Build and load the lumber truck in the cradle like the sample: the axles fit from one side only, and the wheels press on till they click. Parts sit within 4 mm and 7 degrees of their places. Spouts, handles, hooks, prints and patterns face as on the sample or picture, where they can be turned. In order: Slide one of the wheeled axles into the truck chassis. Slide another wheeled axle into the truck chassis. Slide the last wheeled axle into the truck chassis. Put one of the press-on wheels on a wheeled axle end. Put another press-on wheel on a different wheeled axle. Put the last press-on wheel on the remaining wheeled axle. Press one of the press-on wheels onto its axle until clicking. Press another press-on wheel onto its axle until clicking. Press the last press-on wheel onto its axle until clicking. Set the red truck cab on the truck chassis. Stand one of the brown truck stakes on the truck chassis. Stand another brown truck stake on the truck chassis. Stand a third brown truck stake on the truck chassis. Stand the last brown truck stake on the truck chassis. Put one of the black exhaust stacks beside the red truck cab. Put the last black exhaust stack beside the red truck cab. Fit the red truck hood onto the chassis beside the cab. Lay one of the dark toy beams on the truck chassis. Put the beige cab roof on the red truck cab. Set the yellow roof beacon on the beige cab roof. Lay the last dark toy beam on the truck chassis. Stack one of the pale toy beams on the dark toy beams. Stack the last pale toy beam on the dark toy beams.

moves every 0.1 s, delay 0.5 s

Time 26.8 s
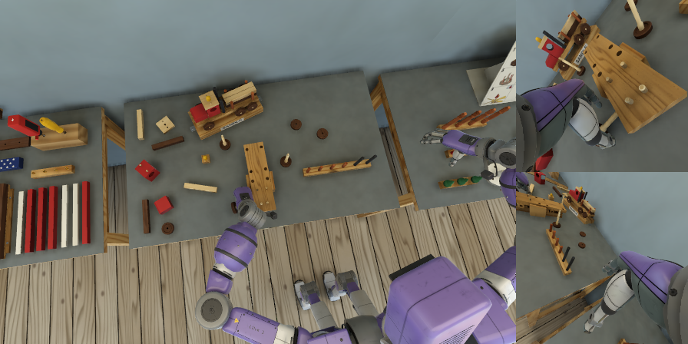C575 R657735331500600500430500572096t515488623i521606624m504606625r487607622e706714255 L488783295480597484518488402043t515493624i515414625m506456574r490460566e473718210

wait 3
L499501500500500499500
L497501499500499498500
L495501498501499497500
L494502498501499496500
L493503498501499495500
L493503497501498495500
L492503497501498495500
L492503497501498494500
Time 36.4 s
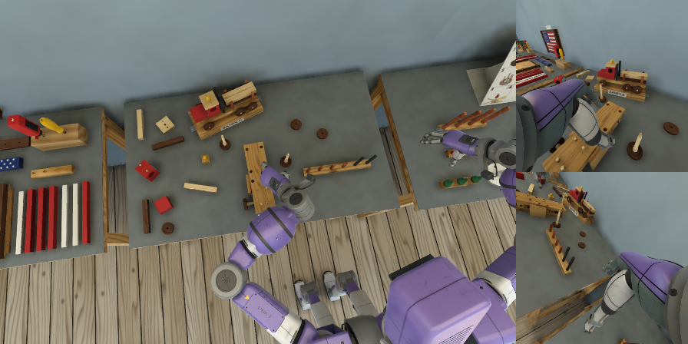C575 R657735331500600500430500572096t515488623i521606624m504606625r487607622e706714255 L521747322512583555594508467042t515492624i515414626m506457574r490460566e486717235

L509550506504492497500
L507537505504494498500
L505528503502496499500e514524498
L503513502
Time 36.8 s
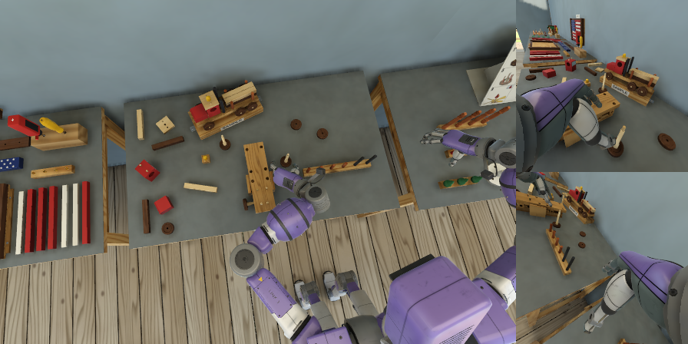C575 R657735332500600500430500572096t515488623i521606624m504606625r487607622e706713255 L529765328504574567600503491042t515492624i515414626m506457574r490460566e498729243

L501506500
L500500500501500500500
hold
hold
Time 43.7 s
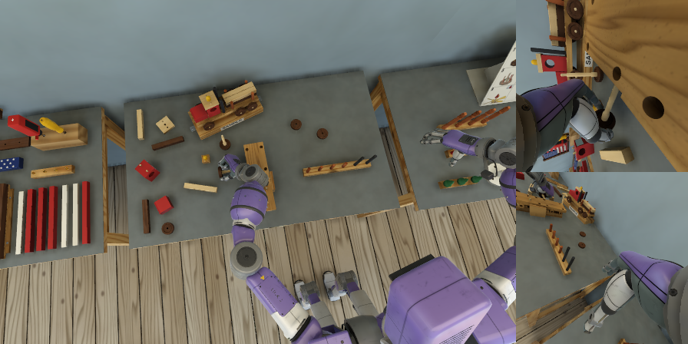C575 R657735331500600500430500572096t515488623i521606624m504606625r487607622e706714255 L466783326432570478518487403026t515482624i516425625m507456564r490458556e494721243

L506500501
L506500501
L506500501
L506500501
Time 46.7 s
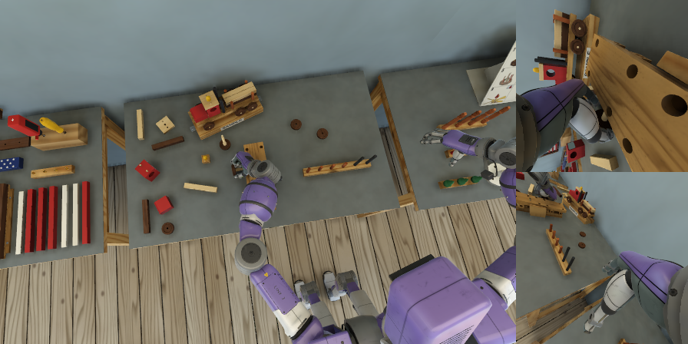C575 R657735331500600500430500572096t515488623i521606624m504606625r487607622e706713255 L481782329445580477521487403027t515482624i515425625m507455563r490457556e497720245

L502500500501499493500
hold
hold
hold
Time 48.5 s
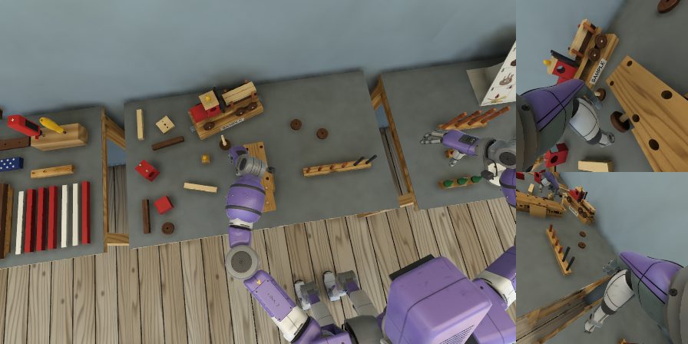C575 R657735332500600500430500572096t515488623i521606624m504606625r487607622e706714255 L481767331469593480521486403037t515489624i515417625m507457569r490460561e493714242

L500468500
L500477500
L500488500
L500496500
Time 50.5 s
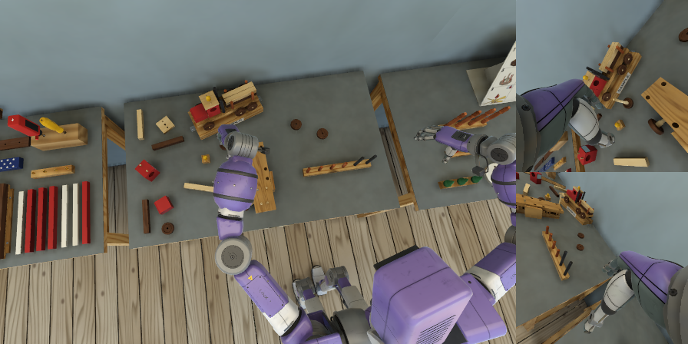C575 R649735336500600500432500573096t515488623i521606624m504606625r487607622e696714258 L474736340469593481519487403038t515489624i515417625m506457574r490460566e484700252

B534536487
B532534488
B530532489
B526528490
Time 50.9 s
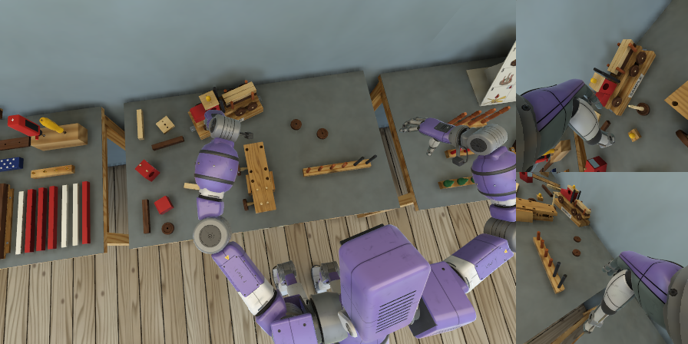C575 R635735345500600500435500576096t515488623i521606624m504606625r487607622e681714264 L460737355468593482515486402038t515489624i515417625m506457574r490460566e469700265

B522524492
B517518494
B513513495
B507507497
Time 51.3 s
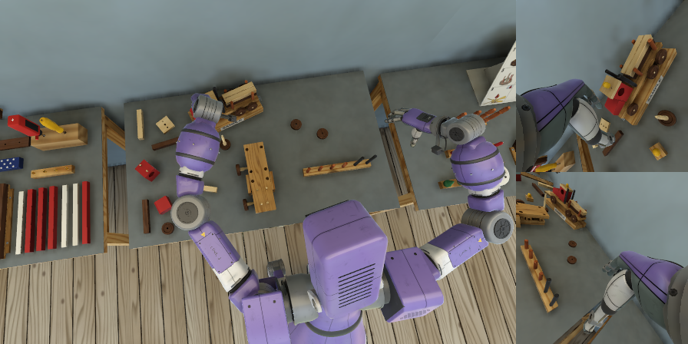C575 R623735353500600500438500578096t515488623i521606624m504606625r487607622e667714270 L449737369468593483511486402038t515489624i515417625m506457574r490460566e455700280

hold
hold
hold
hold
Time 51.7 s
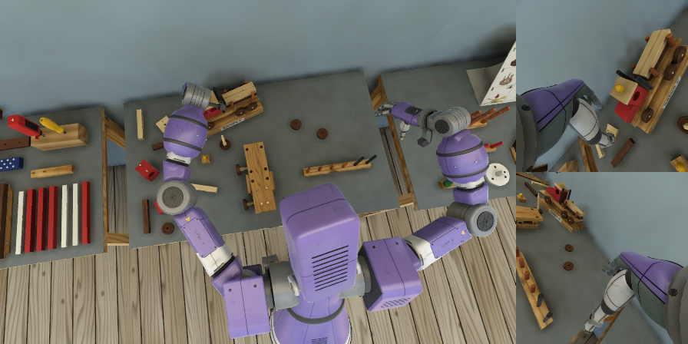C575 R618735357500600500439500579096t515488623i521606624m504606625r487607622e658714275 L443737377467593484510486401038t515489624i515417625m506457574r490460566e447700288

hold
hold
hold
hold
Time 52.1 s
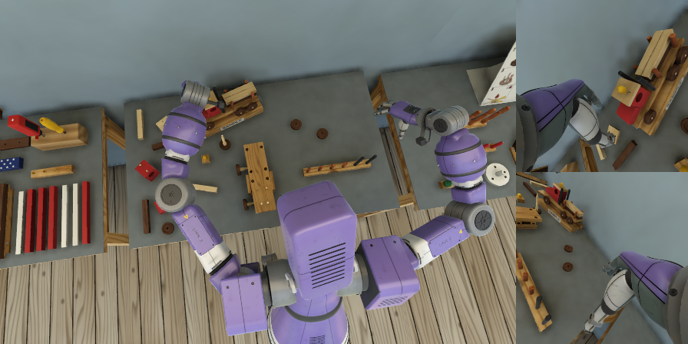C575 R618735357500600500439500579096t515488623i521606624m504606625r487607622e658714275 L444736376467593484510486401038t515489624i515417625m506457574r490460566e446700288

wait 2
L502502496502499493500t499503500i500497500
L504503491504497485500
L504505486505496479500t500502500
L506506484506495476500
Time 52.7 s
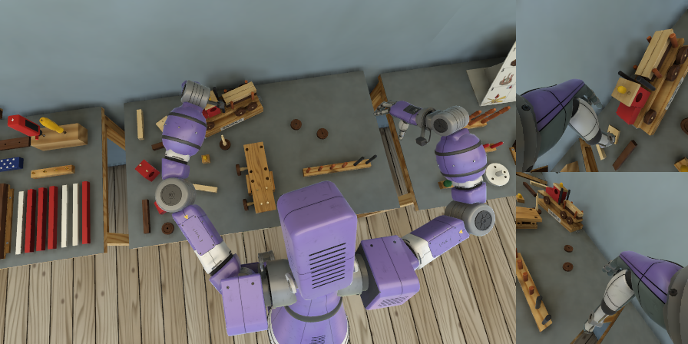C575 R618735357500600500439500579096t515488623i521606624m504606625r487607622e658714275 L444737377467593484510486401038t515489624i515417625m506457574r490460566e446700288

L507507484507495475500
L507507484507495474500
L506508483507495473500
L506508483507495473500e477516468
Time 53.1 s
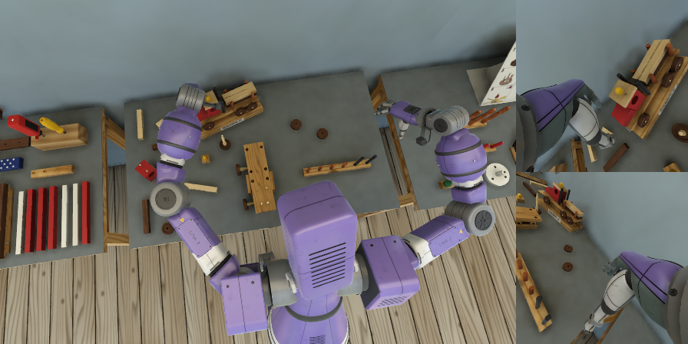C575 R618735357500600500439500579096t515488623i521606624m504606625r487607622e658714275 L446738374485598488511490401041t515492624i515414625m506457574r490460566e440702284

L507508484507495474500
L508509483507495474500
L508510483507496474500
L507513483507495474500
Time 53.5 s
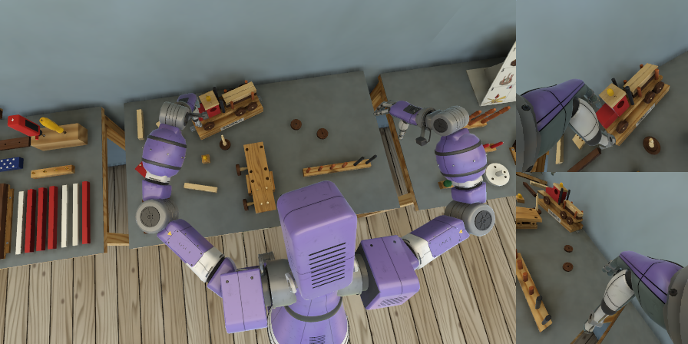C575 R618735357500600500439500579096t515488623i521606624m504606625r487607622e658714275 L450741367522597499515495401041t515492624i515414625m506457574r490460566e429710272

L506527486506496477500
L505543489504497482500
L503554494503498489500
L501556497501499495500e504521497
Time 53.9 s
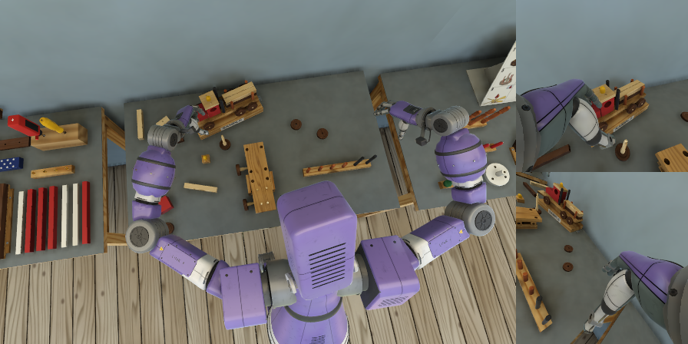C575 R618735357500600500439500579096t515488623i521606624m504606625r487607622e658714275 L455744360560579513522500402041t515492624i515414625m506457574r490460566e422717258

L501556499
L501553500
L500540500
L500529500
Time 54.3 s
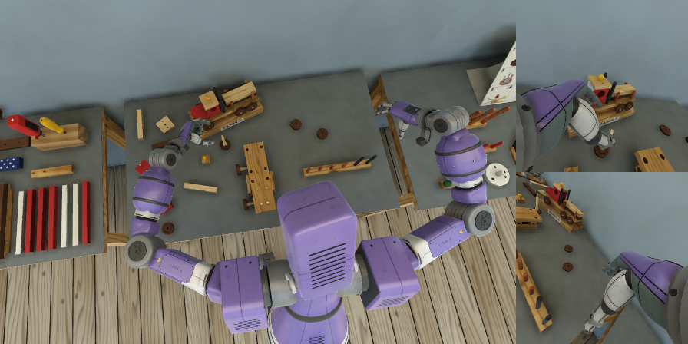C575 R618735357500600500439500579096t515488623i521606624m504606625r487607622e658714275 L458759356574564520526500403041t515492624i515414625m506457574r490460566e420726249

L500514500
hold
L500500500
hold
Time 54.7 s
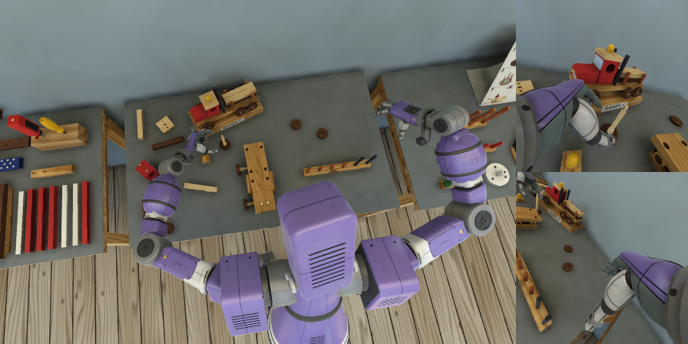C575 R618735357500600500439500579096t515488623i521606624m504606625r487607622e658714275 L458781356575563520526500403041t515492624i515414625m506457574r490460566e423736250

hold
hold
hold
L507505502
L513510504501499500500
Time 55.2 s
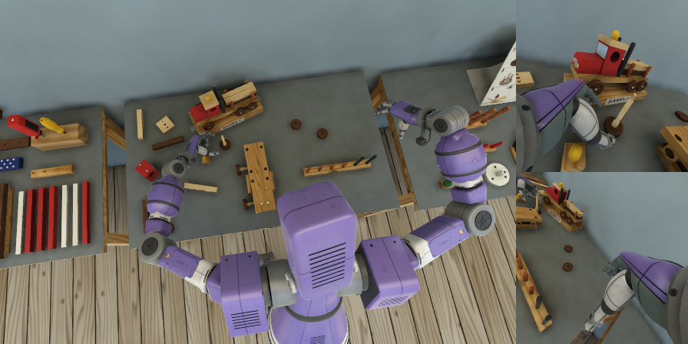C575 R618735357500600500439500579096t515488623i521606624m504606625r487607622e658714275 L458783356575563520526500403041t515492624i515414625m506457574r490460566e424738250

L516513504
L515513504
L513511504
L511509503
L506505501
hold
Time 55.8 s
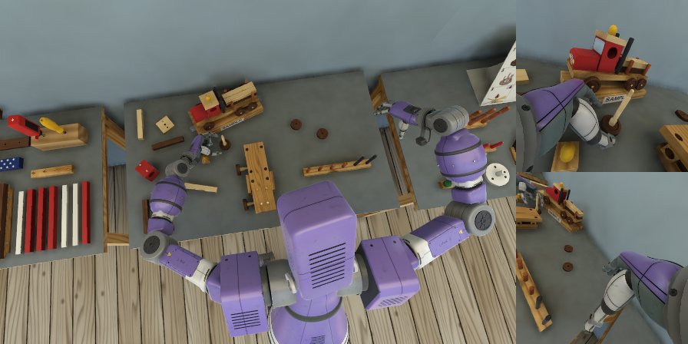C575 R618735357500600500439500579096t515488623i521606624m504606625r487607622e658714275 L462787357575563521527500404041t515492624i515414625m506457574r490460566e425740252

hold
Lt500497500i500503500
Lt500495500i500505500
Lt500495500
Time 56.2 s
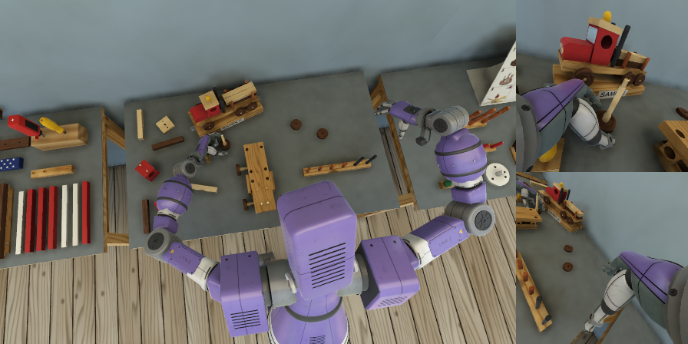C575 R618735357500600500439500579096t515488623i521606624m504606625r487607622e658714275 L467791359575563521527501404041t515492624i515414625m506457574r490460566e427742254

Lt500496500i500505500
Lt500497500i500505500
Lt500497500i500505500
Lt500497500i500505500
Lt500496500i500505500
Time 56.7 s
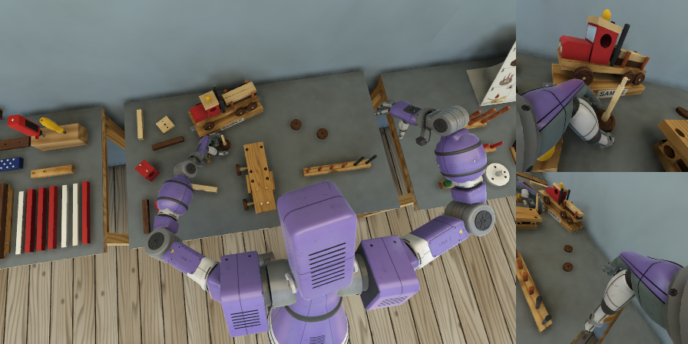C575 R618735357500600500439500579096t515488623i521606624m504606625r487607622e658714275 L466790359575563521527501404034t515487624i515419625m506457574r490460566e427742254

Lt500499500i500502500
Lt501493499i501507499m500500499r500500499
Lt501486498i502514497m500500497r500500497
Lt501482497i502517496
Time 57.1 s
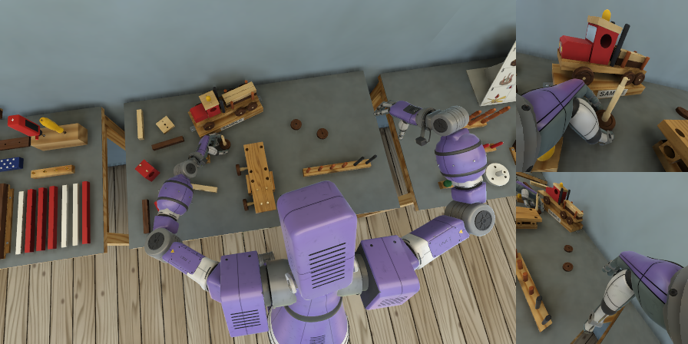C575 R618735357500600500439500579096t515488623i521606624m504606625r487607622e658714275 L466790359575563521527501404029t515485625i515425626m507457574r490460566e427742254

L500498500t501483497m500500497r500500497
L500487500t501481497i502517497m500500497r500500497
L500476500499501501500m500500497e491480501
L500473498496503507500m500500497r500500497
L499478494493505514500
L498486492490507519500t502483497i502519496m500500497r500499497
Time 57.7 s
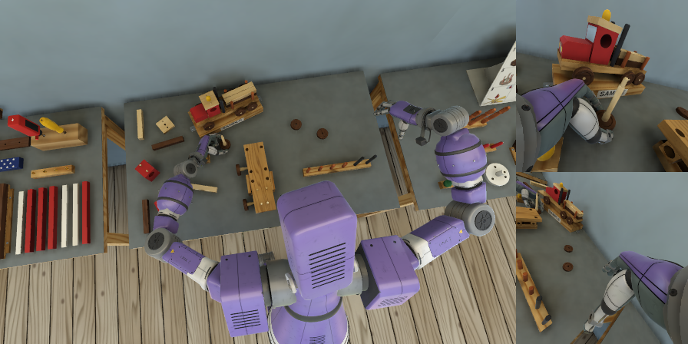C575 R618735357500600500439500579096t515488623i521606624m504606625r487607622e658714275 L466790359575563521527500404027t515483624i515426625m507457571r490460563e427742254

L498493491488507522500
L498496492488507523500
L498496492488508523500i502518496m500499498r500499498
L498497491488508523500
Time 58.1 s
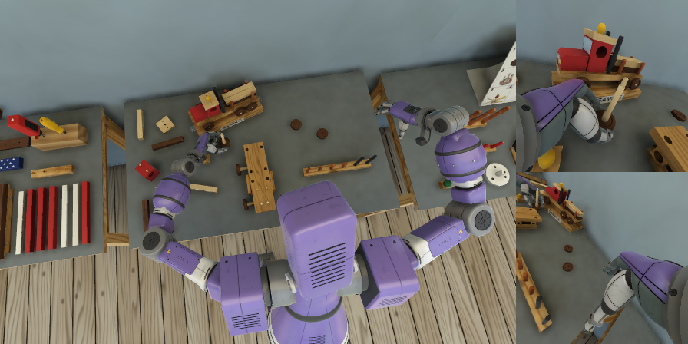C575 R618735357500600500439500579096t515488623i521606624m504606625r487607622e658714275 L466782358571568517524499403026t515482624i515426626m507457567r490460560e423731255

L498497491488508523500
L499498491488508523500
L499498492488508523500
L499498491488508523500e514487523
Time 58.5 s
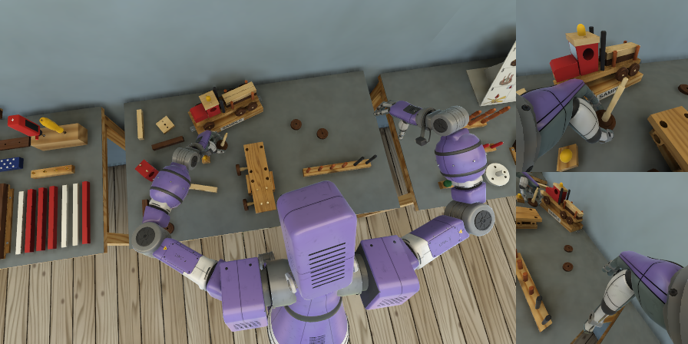C575 R618735357500600500439500579096t515488623i521606624m504606625r487607622e658714275 L464780353547588498517489402026t515483624i515426626m507457565r490459557e424723260

L499499491488508523500e516487524
L499499491488508523500
L499500490488508523500
L499499490488508523500
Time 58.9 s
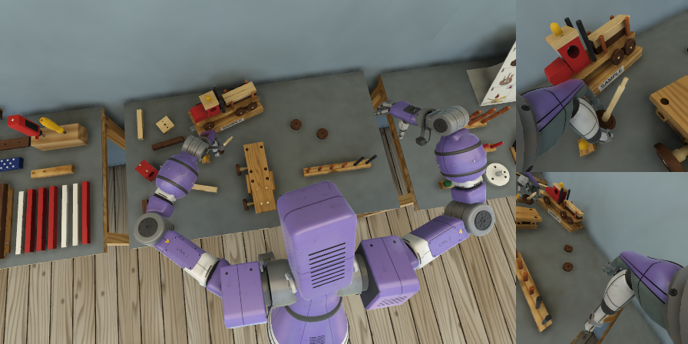C575 R618735357500600500439500579096t515488623i521606624m504606625r487607622e658714275 L462779349515596478511476404027t515483624i515426626m507456563r490458556e427719268

L499501490488508523500
L503505492489507521500
L508511494490506517500
L513514498494503510500
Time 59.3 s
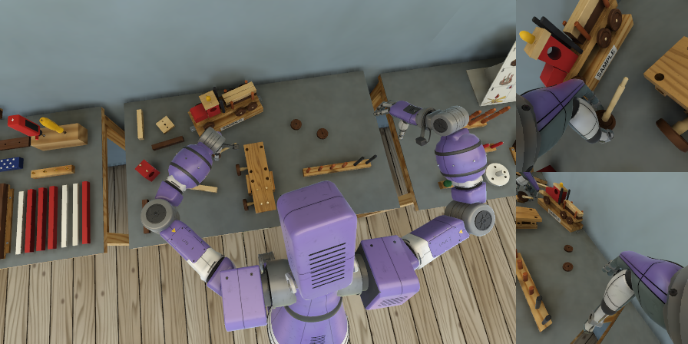C575 R618735357500600500439500579096t515488623i521606624m504606625r487607622e658714275 L460778344476589460511462408027t515483624i515426626m507456563r490458556e434715277

L514515501
L510510501
hold
hold
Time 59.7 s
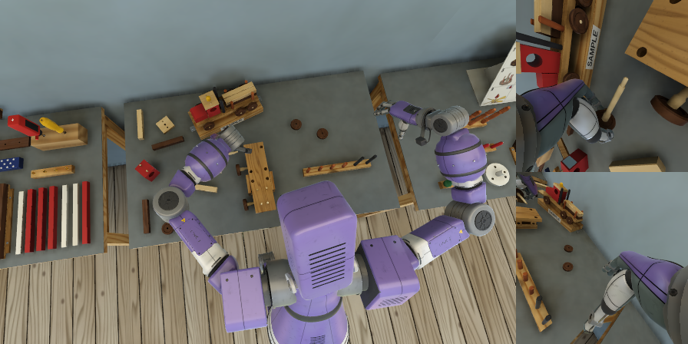C575 R618735357500600500439500579096t515488623i521606624m504606625r487607622e658714275 L460779340450572452515452413027t515483624i515426626m507456563r490458556e443715286

hold
hold
hold
hold
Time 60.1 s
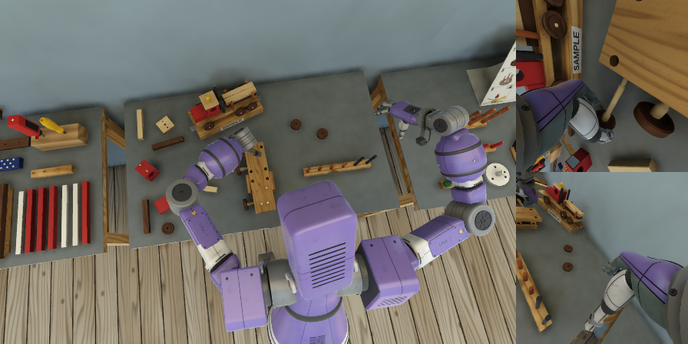C575 R618735357500600500439500579096t515488623i521606624m504606625r487607622e658714275 L464783340445567450516450415027t515483624i515426626m507456563r490458556e447717289

L501499500
L503499501
L505499502500501499500e503496503
L505499502
L505499501
L506500501
L506500501
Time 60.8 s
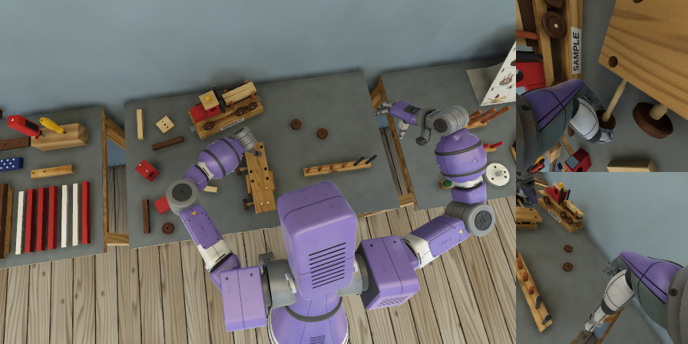C575 R618735357500600500439500579096t515488623i521606624m504606625r487607622e658714275 L464783340445567450516450415027t515483624i515426626m507456563r490458556e447717289

L506500501
L506500501
L506500501
L505500501
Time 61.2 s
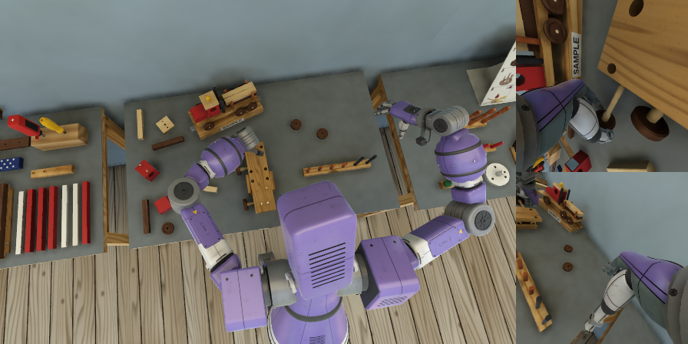C575 R618735357500600500439500579096t515488623i521606624m504606625r487607622e658714275 L467783341446568451515450415027t515483624i515426626m507456563r490458556e448716290

L505500501
L505500501
L506500501
L506500501
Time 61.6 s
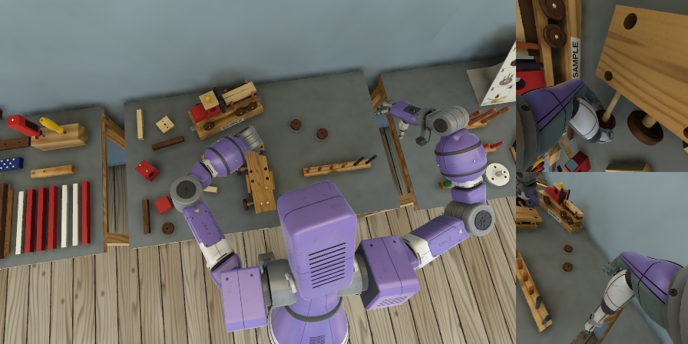C575 R618735357500600500439500579096t515488623i521606624m504606625r487607622e658714275 L469783341446568451515450415027t515483624i515426626m507456563r490458556e450717291

L506500501
L505500501
L505500501
L506500501
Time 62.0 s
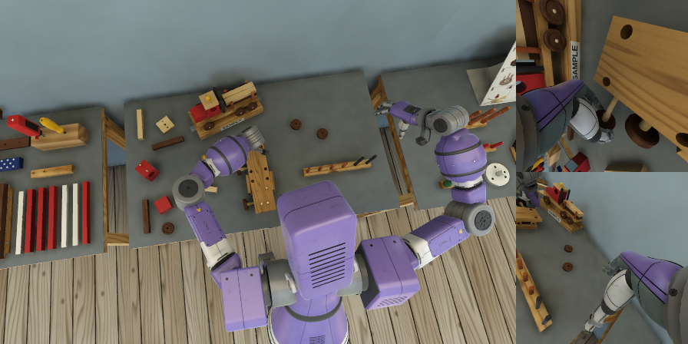C575 R618735357500600500439500579096t515488623i521606624m504606625r487607622e658714275 L472783342446568451515450415027t515483624i515426626m507456563r490458556e452717292

L506500501
L504500500
L502500500
hold
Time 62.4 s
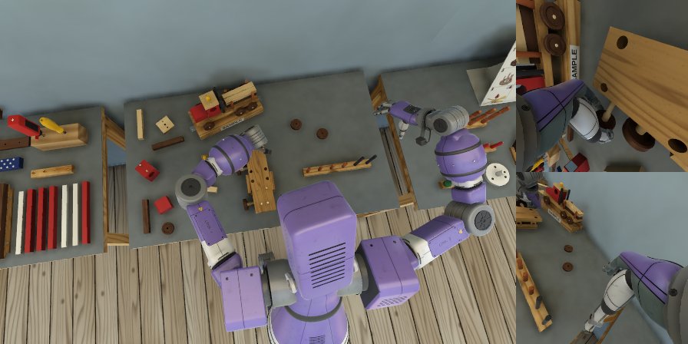C575 R618735357500600500439500579096t515488623i521606624m504606625r487607622e658714275 L474783342446568451515450415027t515483624i515426626m507456563r490458556e453717293

hold
hold
hold
L504499501501498497500t501485497i502516496m500499499r500499500
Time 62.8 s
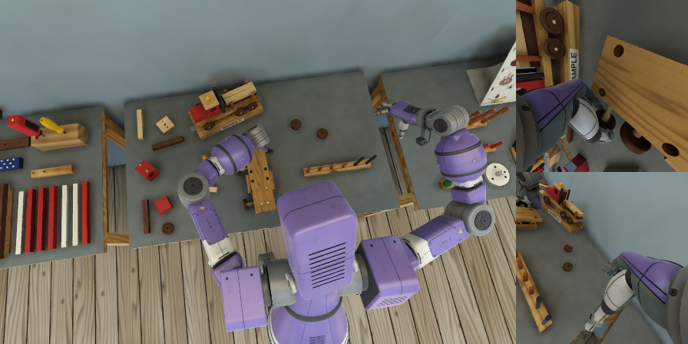C575 R618735357500600500439500579096t515488623i521606624m504606625r487607622e658714275 L475783343446568451515450415027t515483624i515426626m507456563r490458556e454718294

L508499502501495493500t500487498i501514497
L510499502501494490500t501488498i501512498
L510499502502494490500t501489498i501511498
L511498503502494490500
L511499503502494490500t500490498i501511498
L510499502502495490500t500490499i501510498
L508499501501496492500
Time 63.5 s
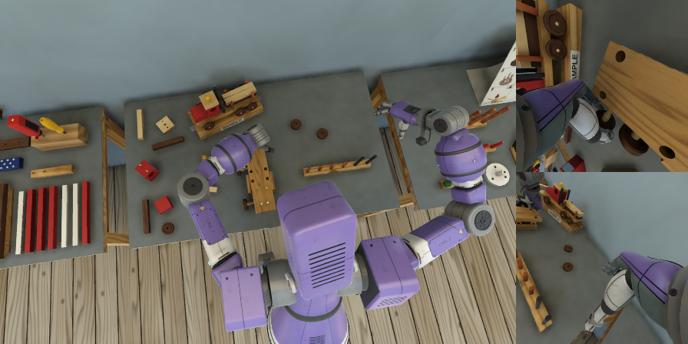C575 R618735357500600500439500579096t515488623i521606624m504606625r487607622e658714275 L478783343452572449515450415028t515483624i515426625m507455563r490457556e454718294

Lt500490499
L502500501500499498500
Lt500491499
Li501509499
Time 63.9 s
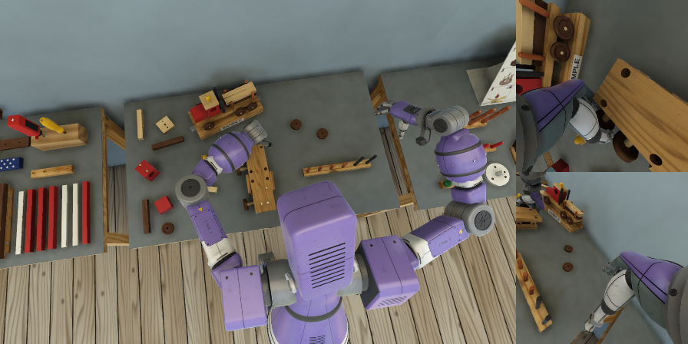C575 R618735357500600500439500579096t515488623i521606624m504606625r487607622e658714275 L483783344469580448515450415028t515483624i515426625m507455562r490457556e453719293

hold
hold
Lt500495499i501505499
L499499500t500501500i500500499
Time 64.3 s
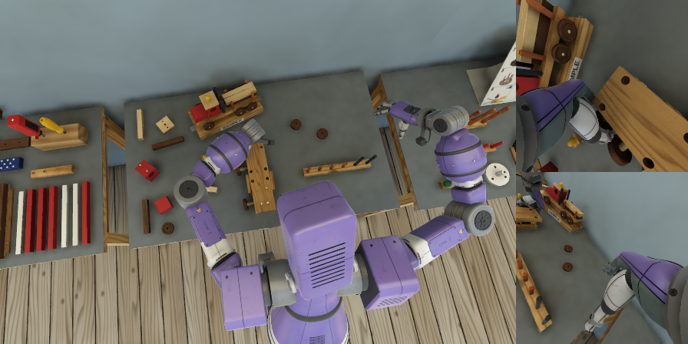C575 R618735357500600500439500579096t515488623i521606624m504606625r487607622e658714275 L485782344474581448515450415028t515483624i515426625m507455562r490457556e452720292

Li500499500
L499498501t500502500i500499500
L498493504t500502500i500498500
L496487507t500503500i500498500e502490503
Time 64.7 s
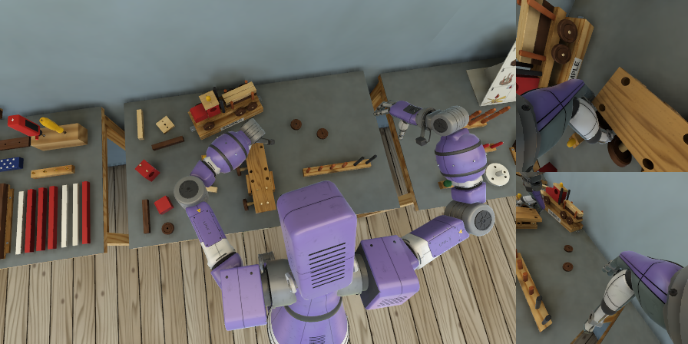C575 R618735357500600500439500579096t515488623i521606624m504606625r487607622e658714275 L485782344474581448515450415029t515484624i515425625m507455562r490457556e452720292

L494482509t500504500i500494500m500501504r500501504
L494478511m500502507r500503506
L494475510m500502507r500503507
L495472508m500500506r500501505
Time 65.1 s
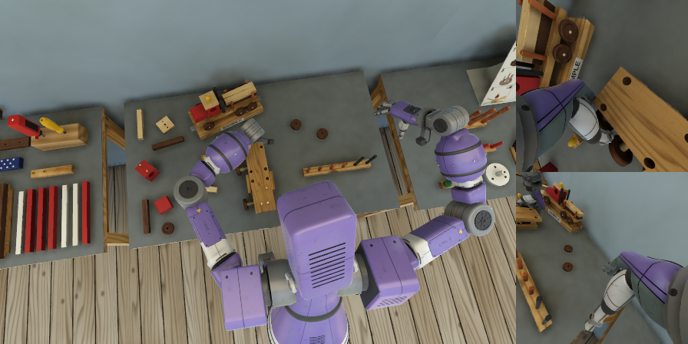C575 R618735357500600500439500579096t515488623i521606624m504606625r487607622e658714275 L484780345474581448515450415032t515486624i515423625m507455562r490457556e452719292

L497476505m500500505r500500504
L499482502
L500491500
Lr500500501
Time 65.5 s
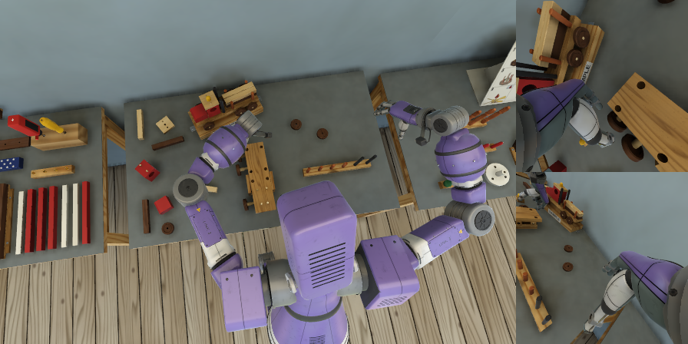C575 R618735357500600500439500579096t515488623i521606624m504606625r487607622e658714275 L482772349474581448515450415037t515489624i515418625m507457569r490460562e453714293

hold
hold
hold
hold
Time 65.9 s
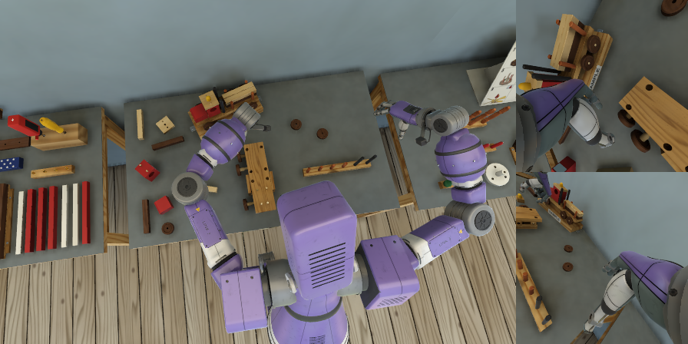C575 R618735357500600500439500579096t515488623i521606624m504606625r487607622e658714275 L481765350474581448515450415037t515490624i515418625m507457574r490460565e453711294

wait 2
L500501499499500499500
L499501498499501497500
L498502497498502494500
L496502496498503491500e490510494
L493502495497503489500e488517491
L490502493497503487500e485520488
L485501493498504485500e482520485
L480500492499504484500e480521481
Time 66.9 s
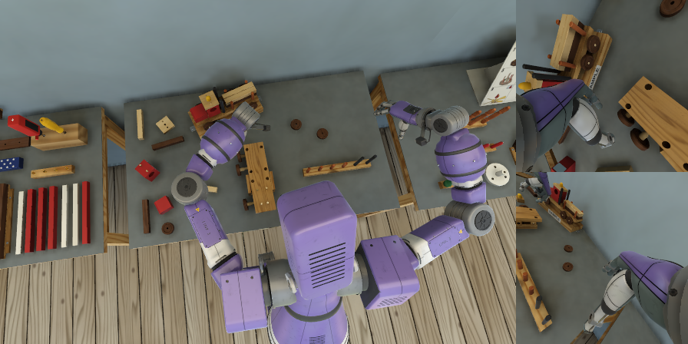C575 R618735357500600500439500579096t515488623i521606624m504606625r487607622e658714275 L481765350476581447513448415038t515490624i515418625m507457574r490460566e452711293

L475499491501504483500e479521478
L468498489503503483500e477521474
L462496487504503485500e478521472
L455493485506503486500e477518469
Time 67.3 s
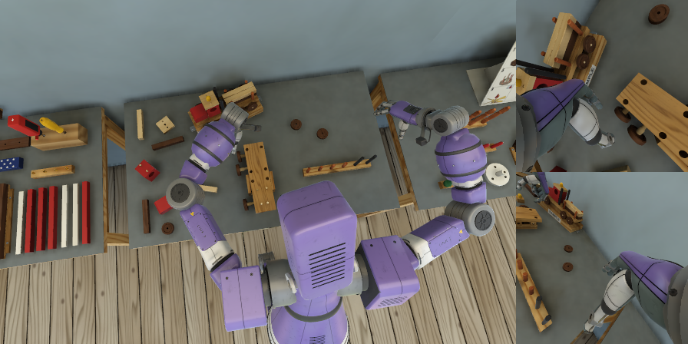C575 R618735357500600500439500579096t515488623i521606624m504606625r487607622e658714275 L477766347489583445497444417038t515490624i515418625m507457574r490460566e446719288

L449492483508502488500e477515466
L445489480510501490500e479512465
L441487477512501492500e479509462
L441484474513501495500e481505463
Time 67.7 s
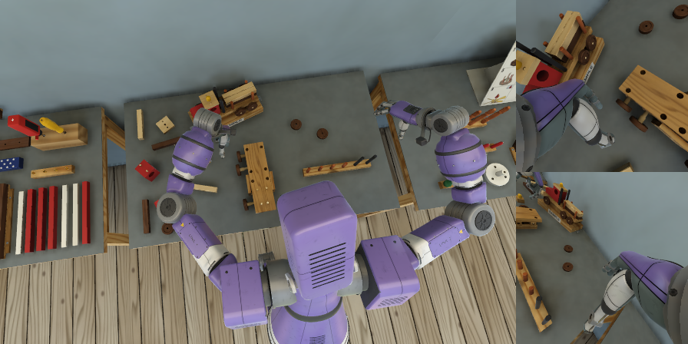C575 R618735357500600500439500579096t515488623i521606624m504606625r487607622e658714275 L467765343505585448482449416038t515490624i515418625m507457574r490460566e437728278

L442481472513501499500e483502464
L444477470513501502500e484498465
L447476470513502504500e486495467
L452474470512502505500e489493470
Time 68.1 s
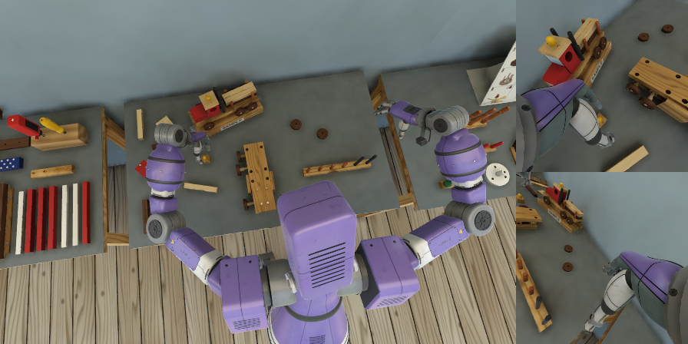C575 R618735357500600500439500579096t515488623i521606624m504606625r487607622e658714275 L446761336518589459472465411038t515490624i515418625m507457574r490460566e427733262

L458473472511502506500e490490473
L465474475510502507500e492490477
L471475478508502507500e494491481
L477478481507502507500e495492485
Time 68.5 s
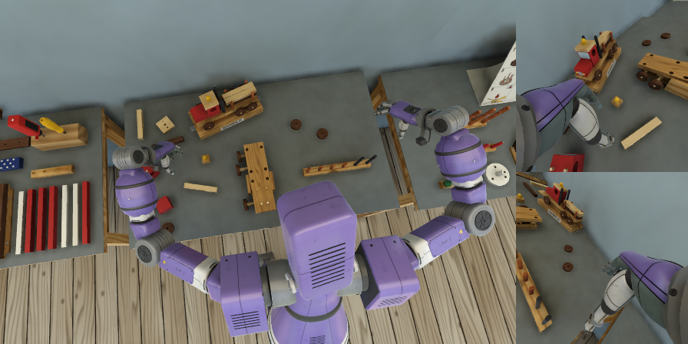C575 R618735357500600500439500579096t515488623i521606624m504606625r487607622e658714275 L422753324518596477470483406038t515490624i515418625m507457574r490460566e421733247

L482482485505502506500
L487485489504501505500
L492490493
L497496497501500501500
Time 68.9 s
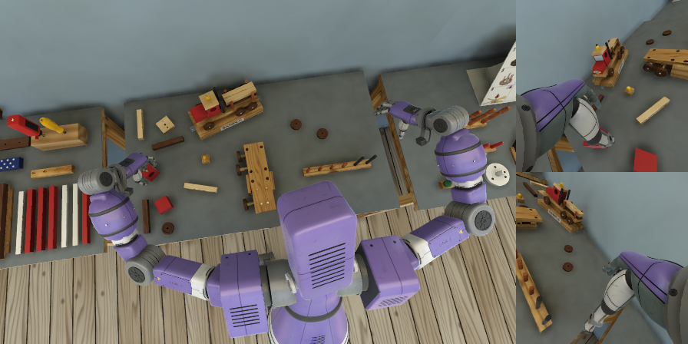C575 R618735357500600500439500579096t515488623i521606624m504606625r487607622e658713275 L404741312507600494468497405038t515490624i515418625m507457574r490460566e418729237

hold
hold
hold
Rm500498500
